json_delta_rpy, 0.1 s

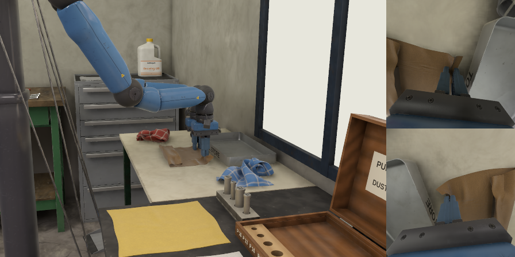R 563 -41 833, 2 0 -100, -100 3 -2, 2. L 580 116 813, 0 0 -100, 100 -2 0, 12. Base. Camera 80 -1522 1289, 27 93 -23, 96 -28 1

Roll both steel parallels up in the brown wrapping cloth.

{"right": {"grip": 0.06}, "left": {"position": {"x": -1.4, "y": -0.1, "z": 0.0}, "rotation": {"roll": -0.2, "pitch": -0.1, "yaw": 0.0}, "grip": 0.06}}
